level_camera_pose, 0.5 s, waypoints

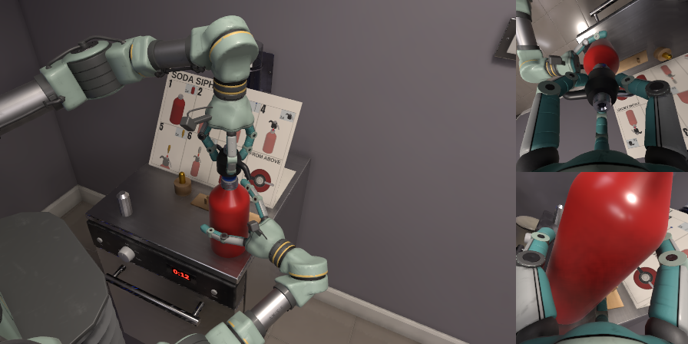R -26 635 637, -70 0 72, 72 0 70, 142, tips 0 -80 147, 69 40 147, -69 40 147. L -35 460 618, 0 100 1, -93 -1 36, 45, tips 0 30 146, 26 -15 146, -26 -16 146. Base. Camera 725, 3 62 78, 100 -6 0
R493659409430500572572500570142t500500500i500500500m500500500 L491615404500600501407499536045t500500500i500500500m500500500 B500500500

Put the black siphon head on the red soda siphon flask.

R493659409430500572572500570102t500504499i480488499m519489499 L491615404500600501407499536030t500474488i470519482m531521481
